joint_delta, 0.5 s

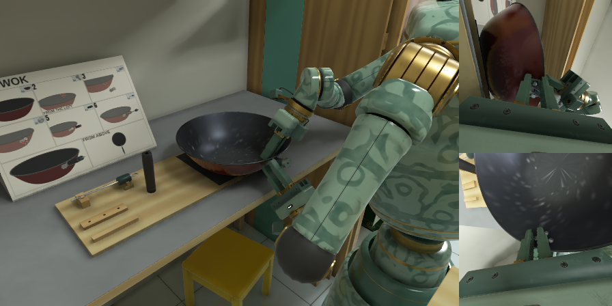R joints 58 -4 -76 109 67 -115 -45, 370 157 98, 35 39 -85, 0 -91 -42, 8. L joints 26 45 -93 103 31 113 -8, 350 173 76, 80 -19 56, -57 1 82, 18. Torso joints 286. Base. Camera 24 830 537, 49 -71 -50, -82 -57 1

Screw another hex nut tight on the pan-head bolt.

R499501499499498502499498 L560488420490500565758497 T501 B500500500
